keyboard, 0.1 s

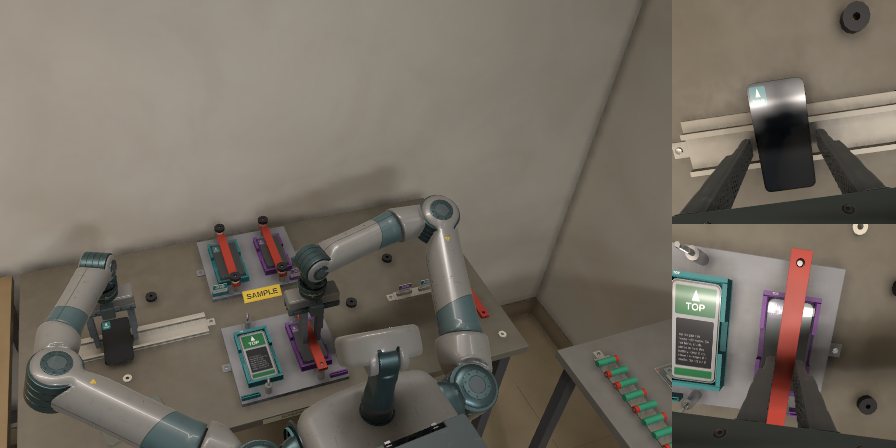R -2 1305 1079, 0 100 0, 94 0 33, 23. L -507 1351 1089, 0 100 0, 94 0 33, 84. Base. Camera 1379, 3 65 76, 100 -5 0

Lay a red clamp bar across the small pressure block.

R> f2 x22 L> f1
